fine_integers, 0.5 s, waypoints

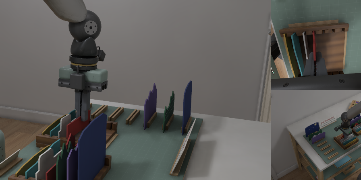R 330 225 67, 0 -6 -100, 100 0 0, 2. Base. Camera 694 -639 413, -25 93 -28, 96 27 5
33024,22455,6679,21949,21932,-616,239,0,0,0

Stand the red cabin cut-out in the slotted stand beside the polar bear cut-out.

33022,22275,5777,22205,22187,-51,20,1,11,0
